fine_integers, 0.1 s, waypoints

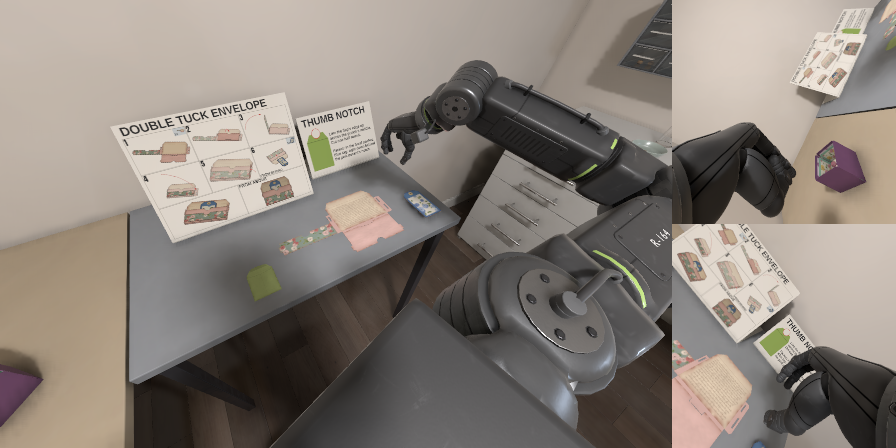R 389 -488 221, 9 -11 -99, 99 -11 10, 35, tips 13 15 104, 20 63 105, 5 63 105, -8 33 56, -18 33 50. L 409 406 202, 55 1 -84, -70 55 -45, 0, tips 18 -36 68, 15 -37 103, 5 -36 63, -9 -34 56, -18 -32 50. Base. Head -42 48. Camera 110 -53 536, 50 -45 -74, -67 -74 0
38875,-48757,22119,22335,19965,-148,3477,1263,1546,10448,2008,6274,10524,526,6293,10505,-844,3337,5561,-1832,3331,5023,40866,40567,20222,-12435,22909,-3576,0,1792,-3648,6762,1541,-3698,10346,501,-3646,6275,-862,-3365,5566,-1828,-3220,5021,0,0,0,-7315,8369

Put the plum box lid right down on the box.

38879,-48766,22115,22252,20006,-61,3427,1238,1509,10462,1928,6237,10540,524,6209,10521,-852,3343,5554,-1813,3334,4930,40899,40487,20214,-12531,22890,-3558,0,1795,-3708,6767,1493,-3923,10390,500,-3644,6266,-863,-3332,5627,-1815,-3220,5014,-158,0,344,-7270,8373
